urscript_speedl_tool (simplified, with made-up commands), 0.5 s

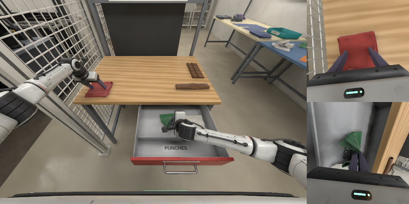R 135 575 362, 0 72 69, 0 -69 72, 5. L -399 486 570, 0 91 42, 100 0 1, 84. Base. Head 0 49. Camera 1371, 0 75 66, 100 0 0

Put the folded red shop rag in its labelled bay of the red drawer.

right: speedl(in_tool([0.000, -0.032, 0.001, 0.07, 0.00, 0.00]), a=5)
right: rq_move(255)
left: speedl(in_tool([-0.005, 0.006, 0.011, 0.00, 0.00, 0.00]), a=5)
left: rq_move(88)
set_base([0.000, 0.000, 0.000])
set_head([0.00, 0.00])
